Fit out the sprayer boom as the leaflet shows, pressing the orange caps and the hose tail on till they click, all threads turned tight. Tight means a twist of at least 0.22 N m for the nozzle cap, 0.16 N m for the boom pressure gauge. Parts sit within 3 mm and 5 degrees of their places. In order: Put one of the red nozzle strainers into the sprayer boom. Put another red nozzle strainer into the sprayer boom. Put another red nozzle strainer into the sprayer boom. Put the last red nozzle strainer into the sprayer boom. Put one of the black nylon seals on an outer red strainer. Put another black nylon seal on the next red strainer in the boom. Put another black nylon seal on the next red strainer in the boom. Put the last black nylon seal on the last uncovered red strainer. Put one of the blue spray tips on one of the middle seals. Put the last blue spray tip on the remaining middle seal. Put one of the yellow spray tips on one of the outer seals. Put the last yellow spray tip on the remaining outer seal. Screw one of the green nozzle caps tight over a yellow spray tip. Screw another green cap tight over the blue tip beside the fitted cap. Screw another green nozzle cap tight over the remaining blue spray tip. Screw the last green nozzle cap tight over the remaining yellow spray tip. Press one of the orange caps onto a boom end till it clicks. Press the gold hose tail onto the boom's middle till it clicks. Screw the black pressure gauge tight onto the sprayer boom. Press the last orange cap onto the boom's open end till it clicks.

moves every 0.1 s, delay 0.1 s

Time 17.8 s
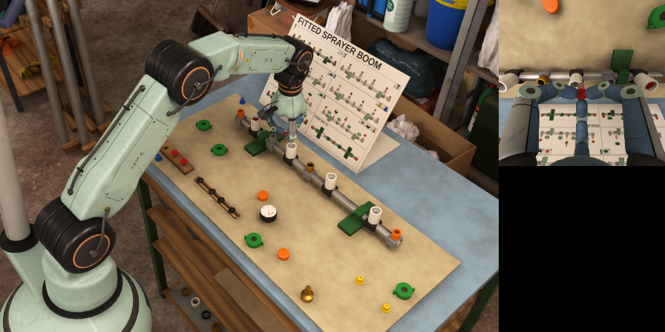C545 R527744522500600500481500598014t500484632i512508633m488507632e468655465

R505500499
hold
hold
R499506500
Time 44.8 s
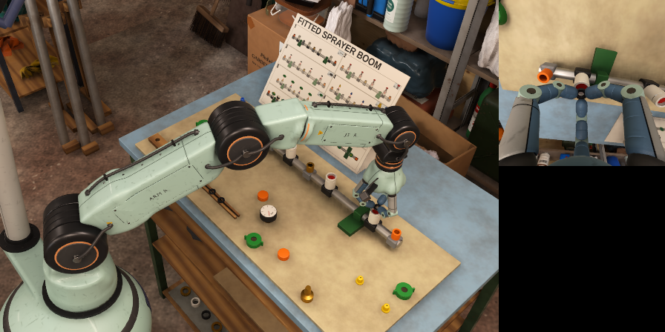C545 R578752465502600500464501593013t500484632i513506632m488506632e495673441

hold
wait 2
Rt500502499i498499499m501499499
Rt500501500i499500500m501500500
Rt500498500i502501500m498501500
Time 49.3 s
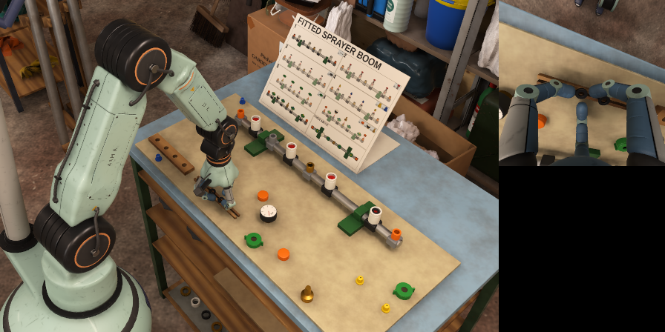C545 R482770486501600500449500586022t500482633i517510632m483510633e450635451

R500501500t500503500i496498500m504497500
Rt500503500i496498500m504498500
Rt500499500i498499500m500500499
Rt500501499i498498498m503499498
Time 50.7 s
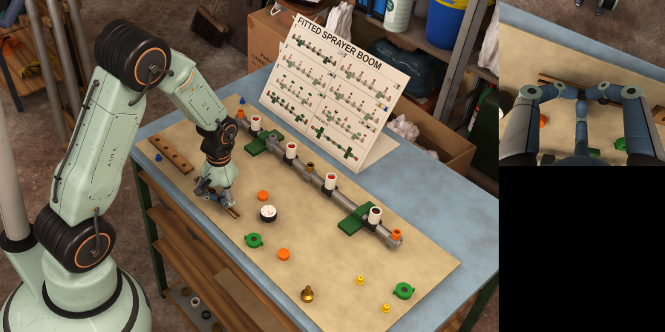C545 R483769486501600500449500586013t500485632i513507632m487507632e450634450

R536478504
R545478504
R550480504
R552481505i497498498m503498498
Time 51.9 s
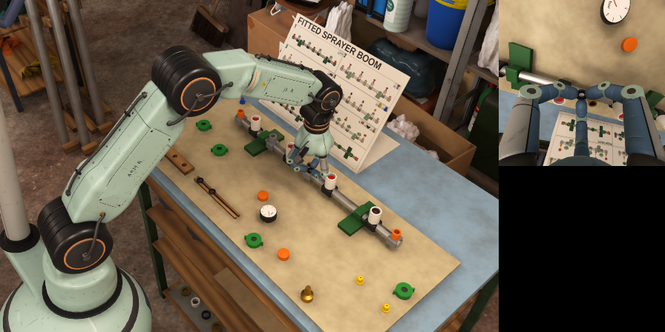C545 R542747492500600500449500586013t500485632i513507632m487507632e473650452

R523501502
R513501501t500502499i498499499m502499499
R505500501
hold
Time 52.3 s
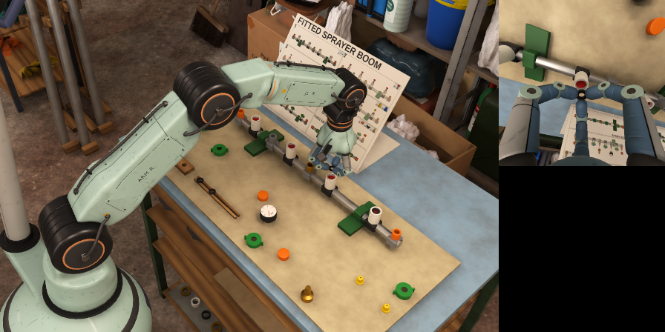C545 R554747493501600500449501586013t500485632i513507632m487507632e480659453

R500501500i498498499
hold
hold
hold
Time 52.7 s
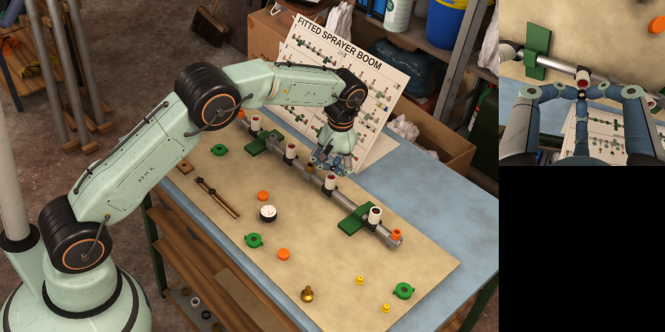C545 R554747493501600500449501586013t500485632i513507632m487507632e481659453

R499505500
R499511500
R499513500
R499512500
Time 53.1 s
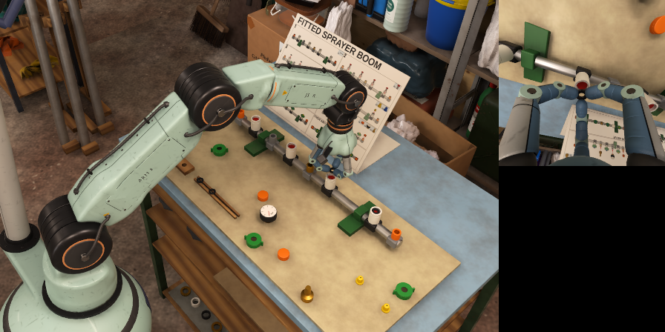C545 R554749493501600500449501586013t500485632i513507632m487507632e481660454

R499509500
R500505500
hold
hold
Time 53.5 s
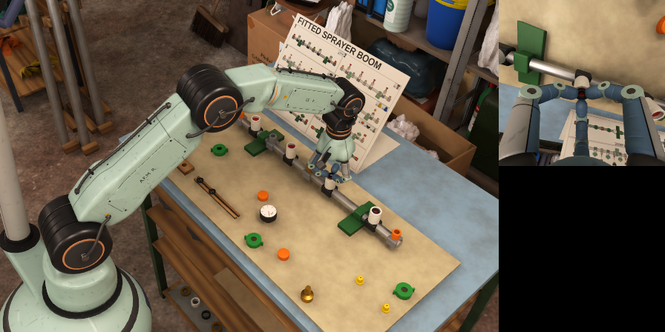C545 R554753493501600500449501586013t500485632i513507632m487507632e482661454

hold
Rt500501500i499499499m501499500
Rt500499500i499500500m501500500
Rt500498500i502501500m498501500
Rt500495500i504502500m496502500
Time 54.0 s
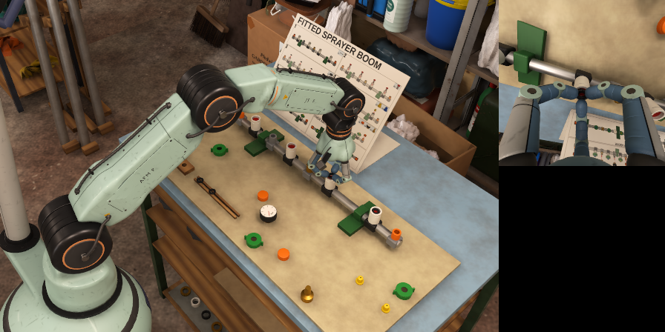C545 R554753493501600500449501586013t500485632i513507632m487507633e482661454

Ri505503500m495503500
Rt500496500
Ri503502500
Rm499501500
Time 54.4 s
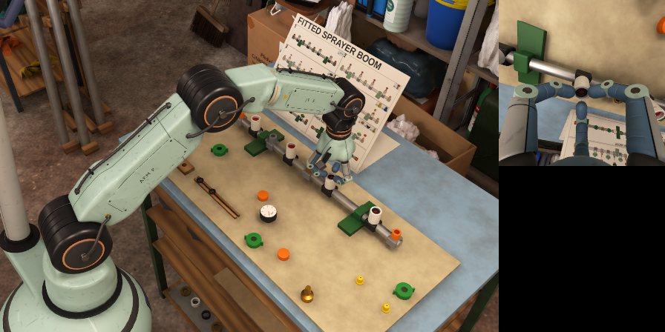C545 R554753493501600500449501586023t500480632i517510632m483509632e482661454

hold
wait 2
R500493500
R497487500
R484489500
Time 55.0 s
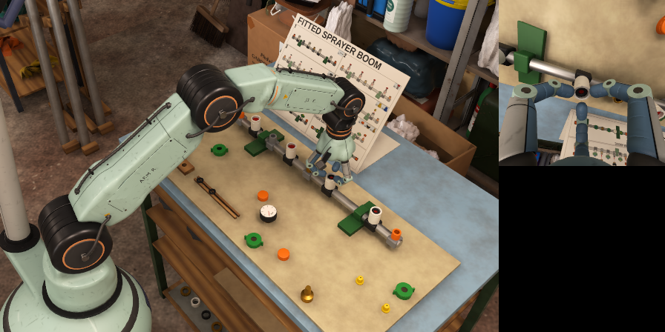C545 R554752493501600500449501586026t500479632i518511632m482510633e481660454

R468495501t500499500m499501500
R455502501500501500500
R448508501500503500500
R446511501500506500500t500500501
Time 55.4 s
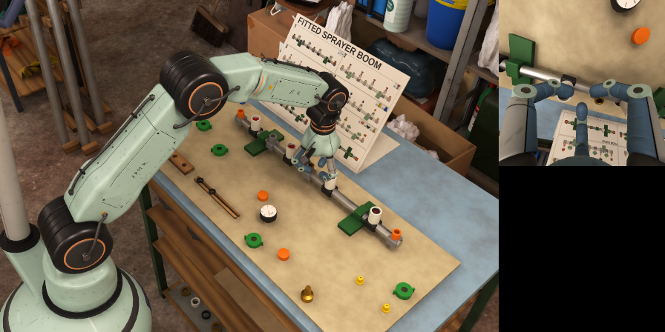C545 R541750493501600500450501586027t500478632i518511632m482511633e473651452

R445512500500507501500
R446513500500507501500
R446513501500507501500
R445513501500508501500
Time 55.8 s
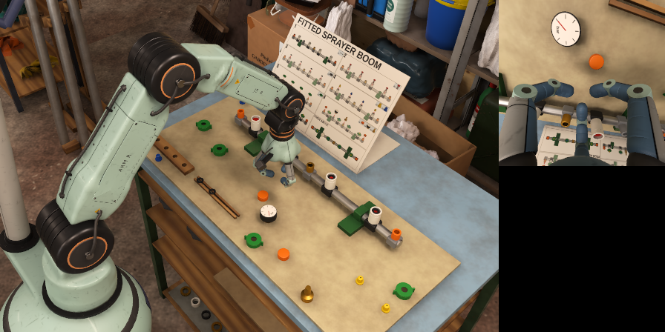C545 R518755493502600501458500591027t500478633i518511632m481511633e461641451

R446513501500508501500
R446512501500507501500
R447511501500507501500
R454508501500508501500
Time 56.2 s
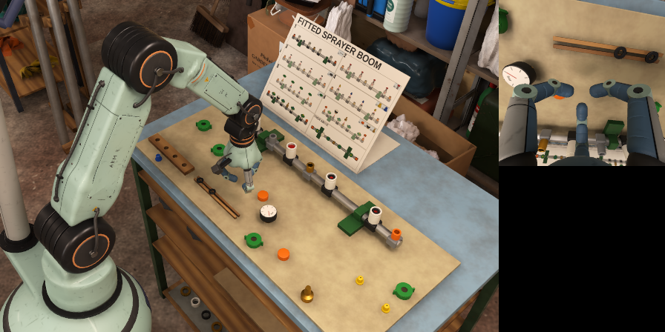C545 R494761494501600501469500595027t500478633i518511632m481511633e451635450

R465506501500507501500
R477503501500506501500
R487501500500504501500
R495500500500502500500
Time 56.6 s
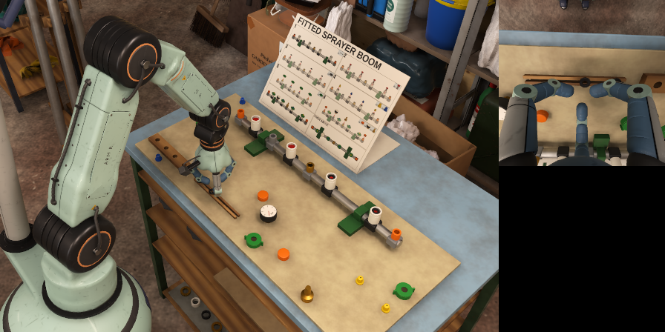C545 R477764494501600501479500598027t500478633i518511632m481511633e445633450

hold
R500500500
hold
R500501500
R500506500
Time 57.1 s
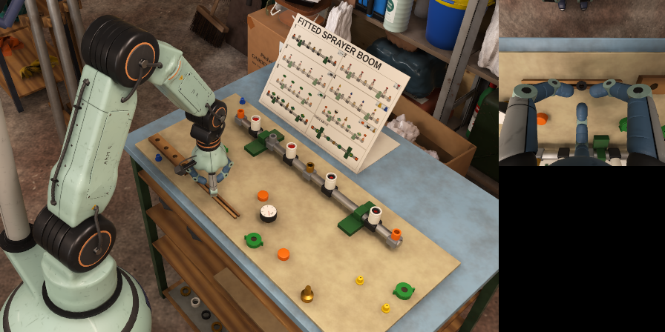C545 R476764494501600501481500598027t500478633i518511632m481511633e445633450

R500511500
R500513500
R500513500t500505500i496498500m504497500
R500509500
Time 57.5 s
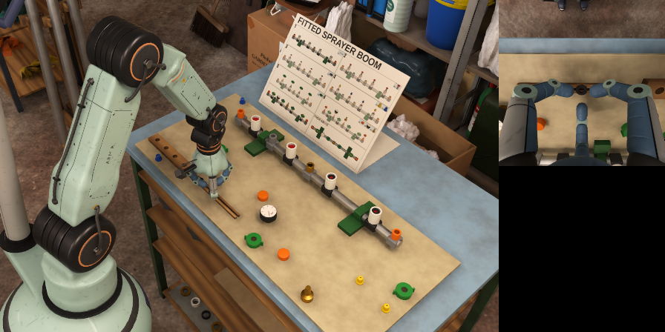C545 R476768494501600501481500598027t500478633i518511632m481511633e447634453

R500505500t500505500i496498500m504497500
R500502501t500504500i496498500m505498500
Rt500504500i496498500m505498500
Rt500504500i496497500m505498500
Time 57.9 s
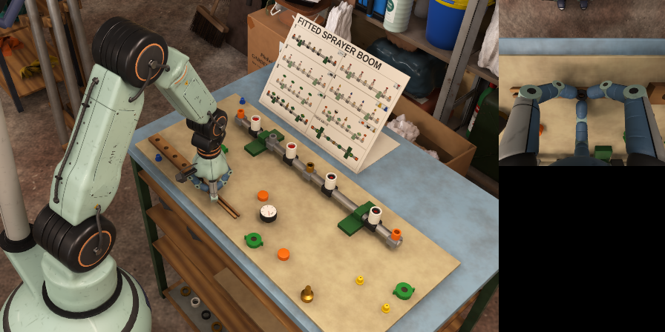C545 R476771494501600501481500598017t500484633i514508632m486508633e448636454

Rt500500499i499499499m501499499
R500501500t500502498i496498497m504498497
Rt500502497i495497496m505497496
Rm504498497
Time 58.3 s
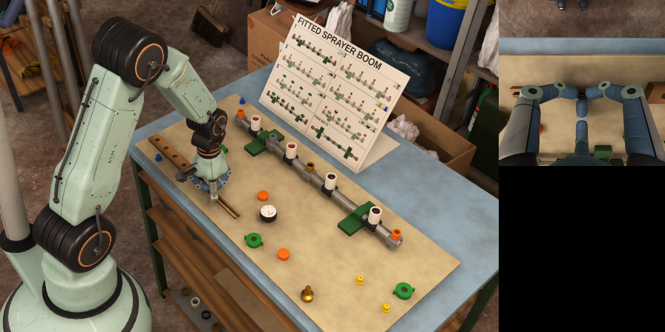C545 R476770494501600501481499598014t500485633i513508633m487507633e448636454

Ri496497497
Rm503498498
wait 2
R500497500
R502492500
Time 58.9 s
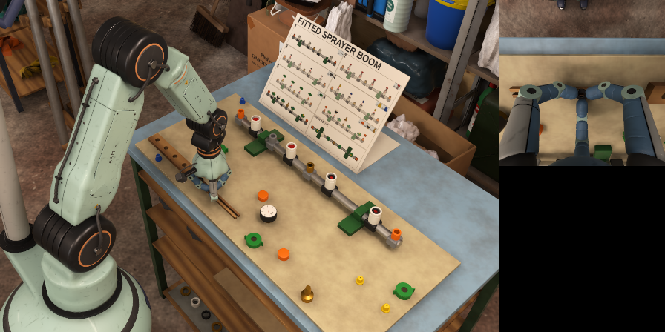C545 R476770494501600501481499598013t500485632i513508632m488507632e448636454

R509485505
R519479510
R531477515
R541476520
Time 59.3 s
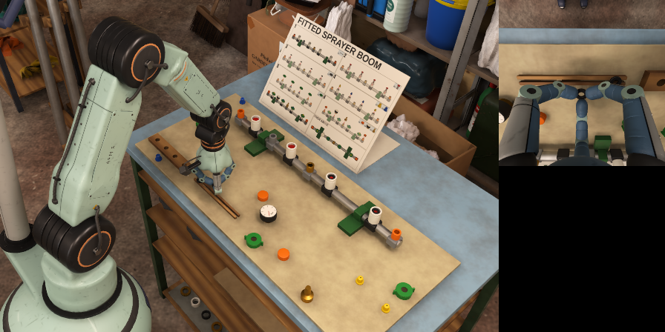C545 R480764496501600501481499598013t500485632i513508632m488507632e447634452

R545477523
R546479524
R546481524
R547483524
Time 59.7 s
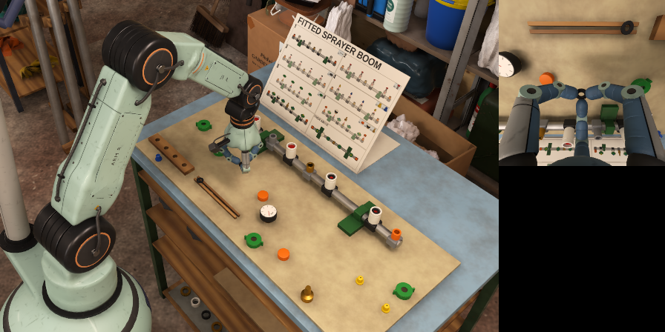C545 R499754506501600500481500598013t500485632i513508632m488507632e453638455

R548486524
R547489524
R540493521
R532497517
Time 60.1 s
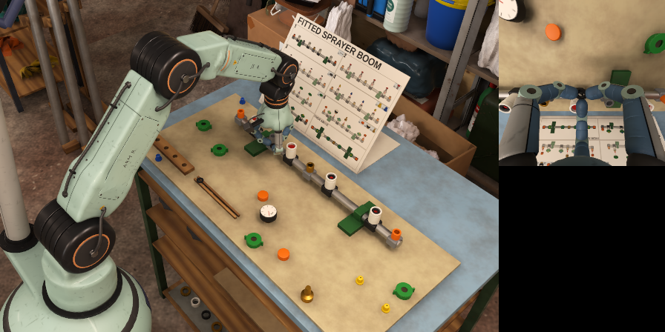C545 R519748516500600500481500598013t500485632i513508632m488507632e463648461

R521500511
R511501506
R505501503
Ri497496497m502497498
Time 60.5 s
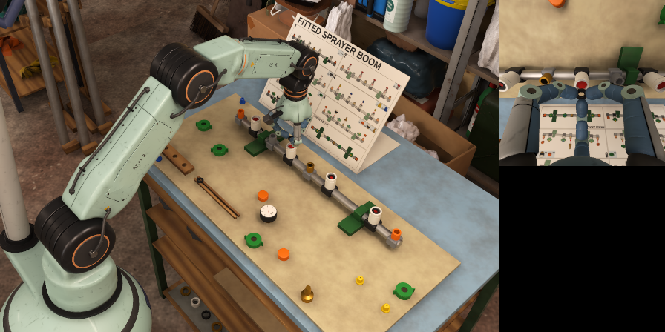C545 R529747522501600500481500598013t500485632i513508632m488507632e469656465

R500500500
Rt500503499i498497498m502498499
R500501500
R499506500
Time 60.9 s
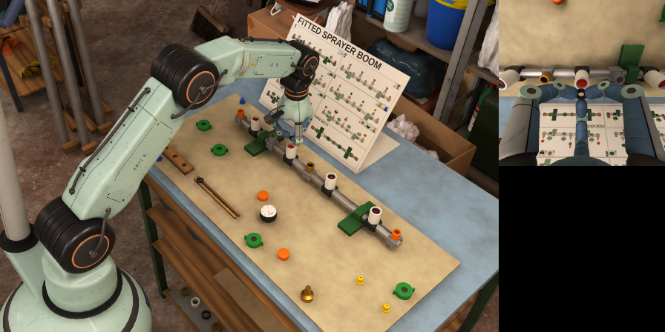C545 R530747522501600500481500598013t500485632i513506632m488506632e469656465

R499510500t500502499m501498499
R499512501i498499499
R499512501
R500509500
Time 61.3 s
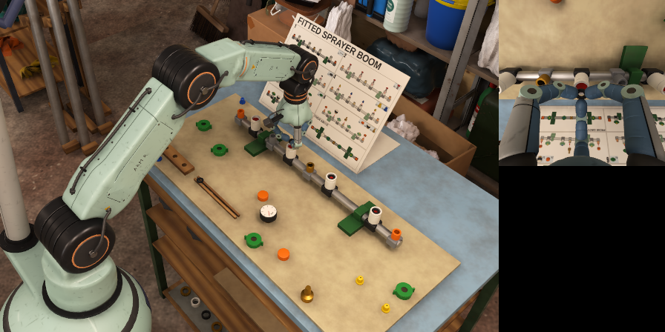C545 R529751522501600500481500598013t500485633i513506632m487506633e470658466

R500505500
R500502500
hold
Rm503499498
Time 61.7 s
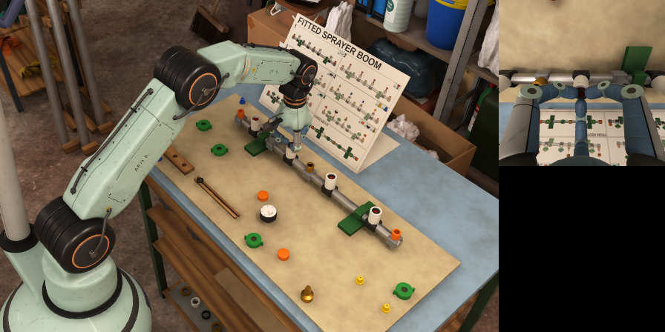C545 R529753522501600500481500598013t500485633i513506632m487506633e470658467

Rt500502498
Rt500502499m502499499
Rt500501500i499500500m501499500
Rt500499500i501501500m499500500
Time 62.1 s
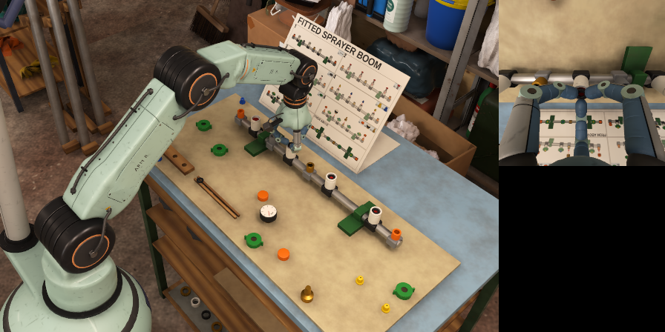C545 R529753522501600500481500598013t500485632i513506632m487506633e470658467

Rt500496500i503502500m497502500
Rt500494500i505503500m495503500
Rm495504500
hold
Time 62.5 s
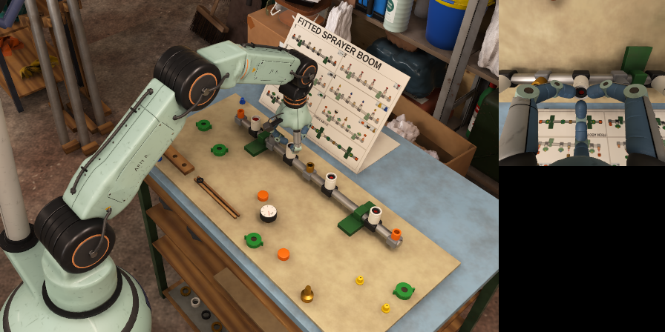C545 R529753522501600500481500598021t500480633i516508632m484508633e470658467

Ri501501501
hold
Ri500501500
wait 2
R498497498
R495495496
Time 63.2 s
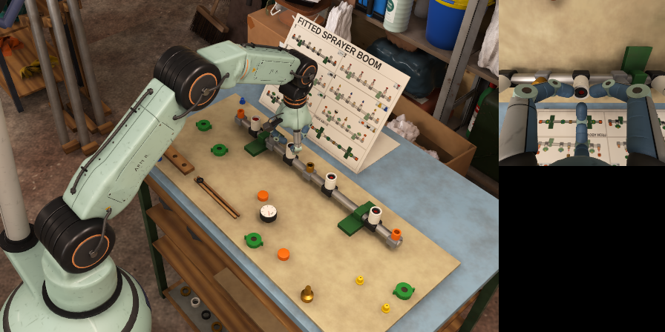C545 R529753522501600500481500598026t500479633i518510632m481510633e470658467

R492497493
R490501491
R493506494
R498510498
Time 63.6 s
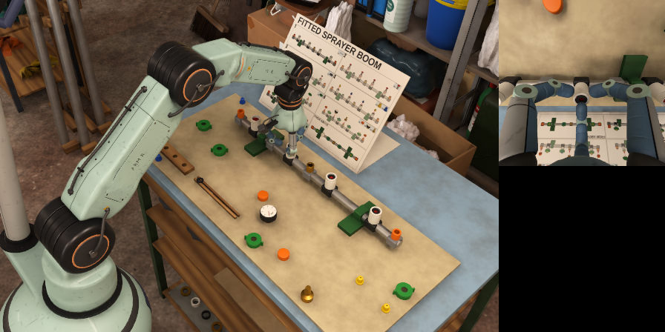C545 R526753519501600501481500598026t500479633i518510632m481510633e468655464

R500512500
R499512499
R499510499
R499509499m498502505
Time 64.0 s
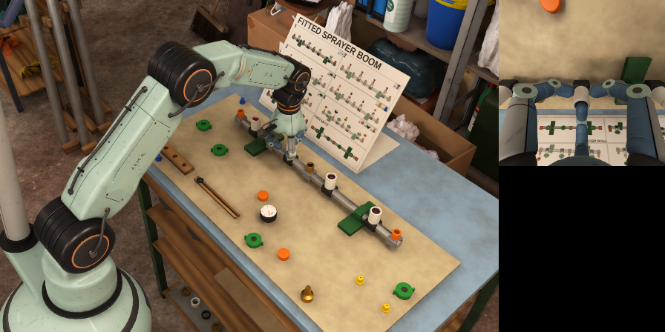C545 R526755519502600501481499598024t500479633i518510632m484509629e468655465

R499509499m497502506
Rm496503507
hold
Rm495504508
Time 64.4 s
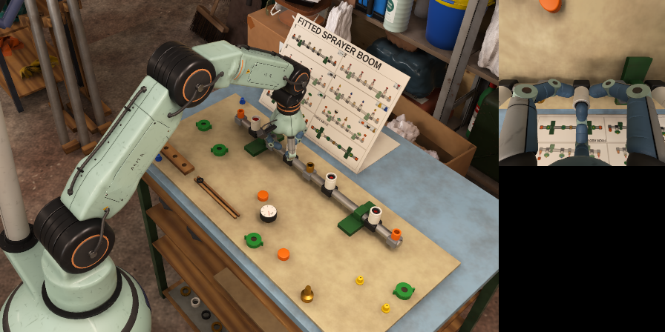C545 R526756519503600502481499598024t500479633i518510632m484509629e468655464

Rm494504509
hold
Rm493505509
Rm493505509
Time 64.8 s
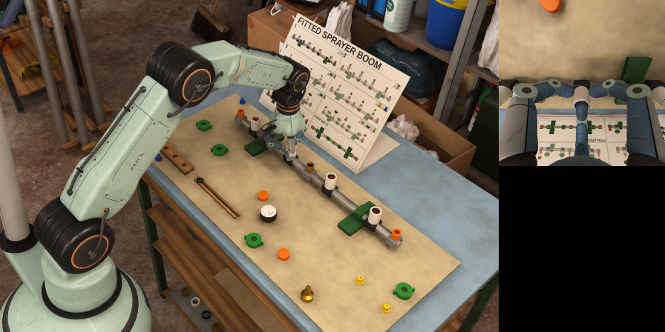C545 R526755519503600502481499598024t500479633i518510632m484509630e468654464

Rm492505509
Rm492506510
R499507500m491506510
R499494500m490506510
R496482499m490507509
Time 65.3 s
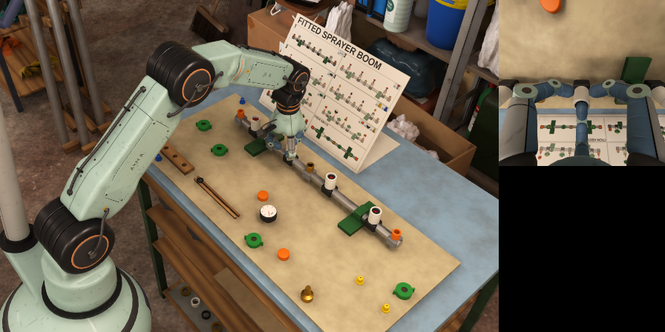C545 R526755519503600502481499598024t500479633i518510632m484509631e468654464

R478483495
R457493489t500499500i501501500m502499496
R445506486m506496493
R442515486
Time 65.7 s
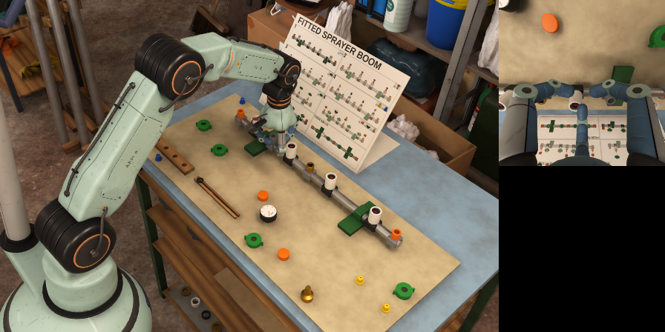C545 R516750516501600501481499598031t500479633i518510632m475515639e461647461

R442519486
R442520486
R443519486
R446517487
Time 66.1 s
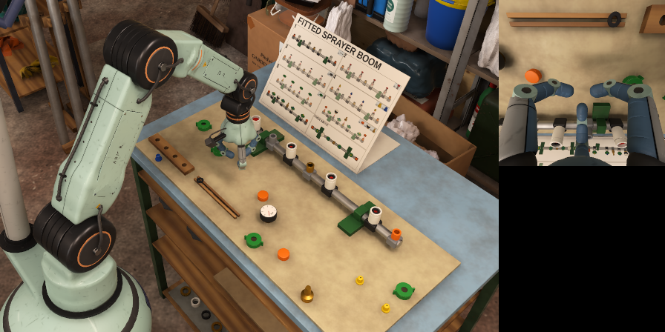C545 R491757510502600501481499598028t500478633i519511632m481512633e450638457

R455513489
R465509491
R478505494
R487502497
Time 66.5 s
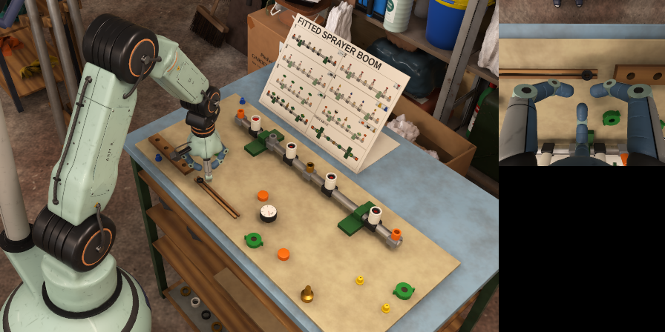C545 R471763505502600501481499598028t500478633i519511632m481512633e443634455

hold
hold
R500500500
hold
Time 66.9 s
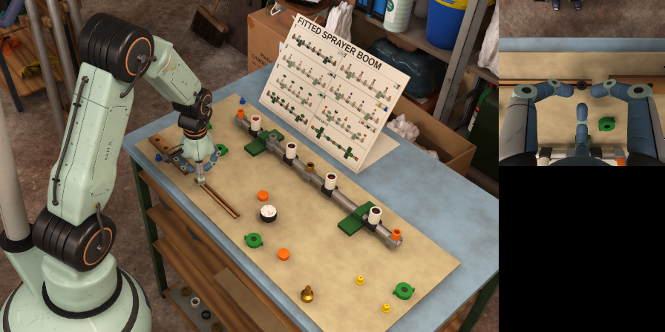C545 R467764504501600501481499598028t500478633i519511632m481512633e442634455

R500501500
R500506500
R500511500
R500514500
R499513500t500504500i496497500m505497499
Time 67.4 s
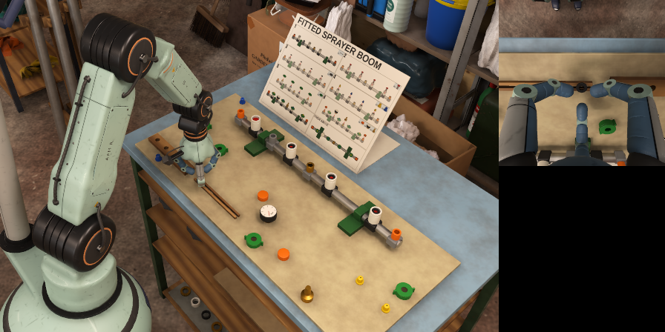C545 R467766504501600501481499598028t500478633i519511632m481512633e443635456

R499509500
R500506500t500504500i496497500
Rt500504500i496498500m504497500
Rt500504500i496498500m504497500
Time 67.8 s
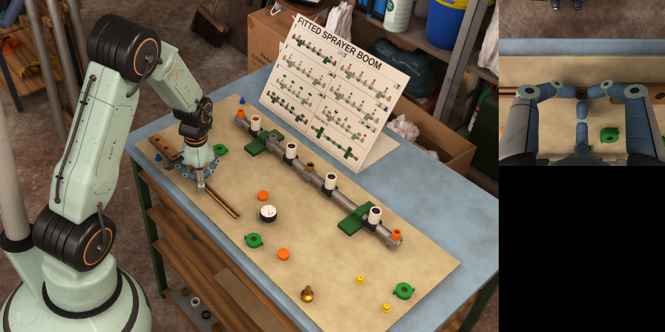C545 R467771504501600501481499598020t500482633i515509632m485509632e444637459

Rt500504500i496498500m504498500
Rt500499500i499500500m501500500
Rt500501499i497498498m503498498
Rt500502497i495497496m505497496
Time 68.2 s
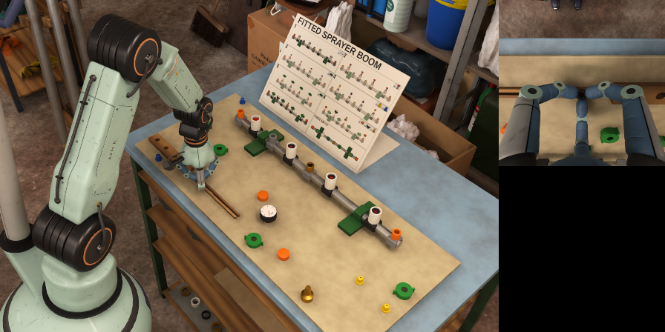C545 R467770504501600501481499598014t500484633i513507633m487507633e444637459

Rt500503498i496498497
Rm503498497
Rm503498498
hold
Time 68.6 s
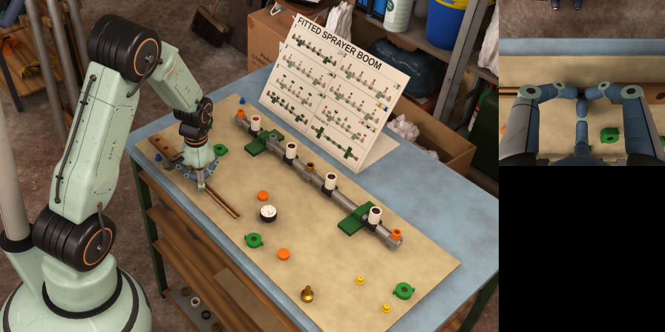C545 R467770504501600501481499598013t500484632i512507632m488507632e444637459

R500500500
R500497500
R501492501
R507485508
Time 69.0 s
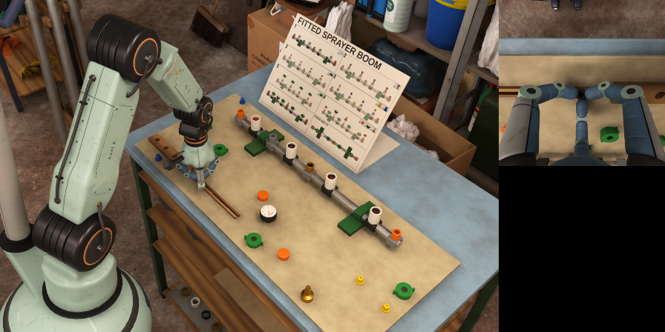C545 R467769504501600501481499598013t500485632i512507632m488507632e444637459

R514480516
R522477527
R529476534
R532477538
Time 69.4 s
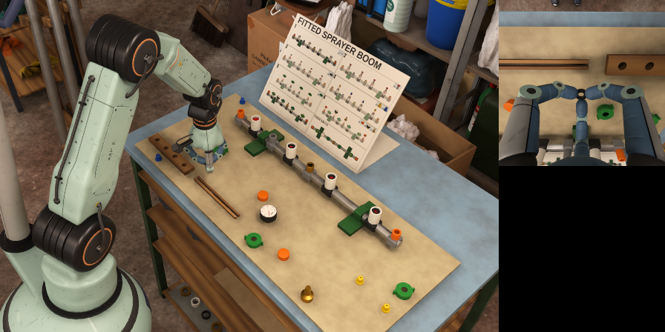C545 R474760513501600501481499598013t500485632i512507632m488507632e444636458

R533479539
R533481540
R534484541
R534486541
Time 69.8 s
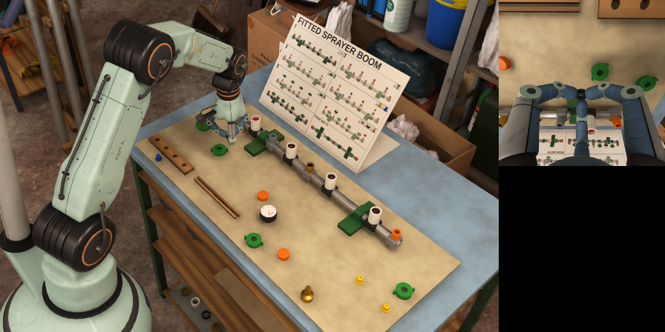C545 R489751530501600500481500598013t500485632i512507632m488507632e450643465

R534488540i497497498
R530493535
R524497529
R515499519
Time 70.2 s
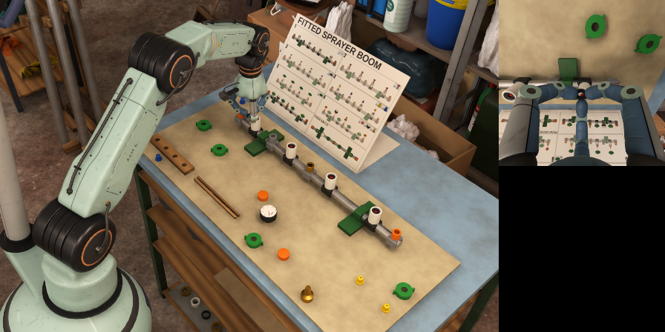C545 R502747546500600500481500598013t500484632i512507632m488507632e457656476

R508501511t500502499m503498498
Ri498497498m502498499
R501500501
Ri498498498
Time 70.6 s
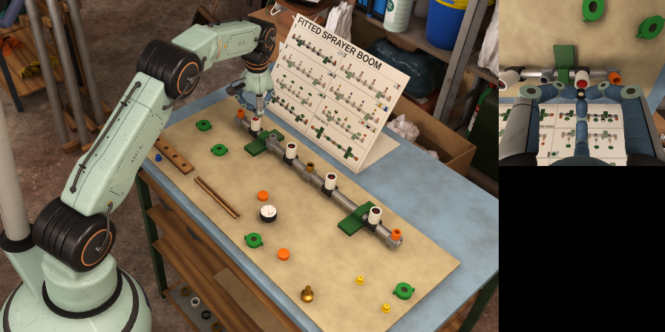C545 R505747550501600500481500598013t500484632i513506632m488507632e459663480

hold
R500501500
R500506501
R499510501
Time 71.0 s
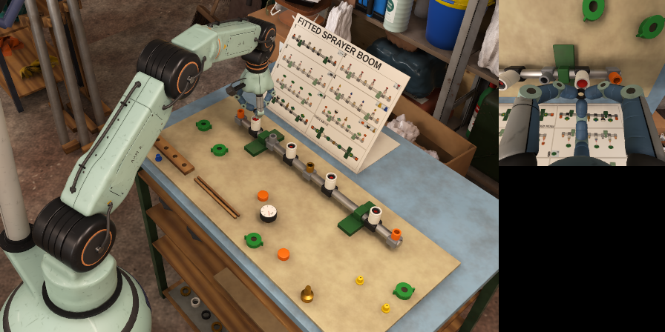C545 R505747550501600501481500598013t500484632i513506632m488507632e459663479

R499512501
R499512500
R499509500
R499505500
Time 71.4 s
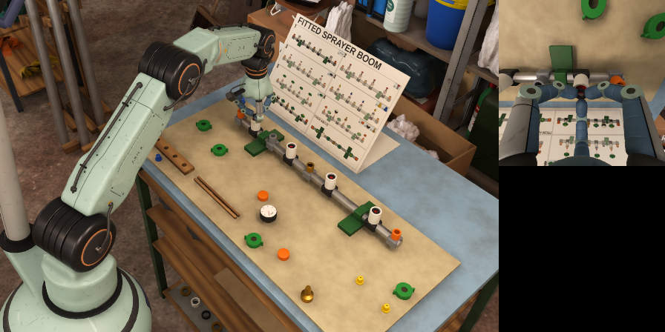C545 R505752551501600501481500598013t500484632i513506632m488507632e460664480

R500502500
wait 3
Rt500501499i499499499m501499499
Rt500500501i499500500m501500500
Rt500498500i502501500m498501500
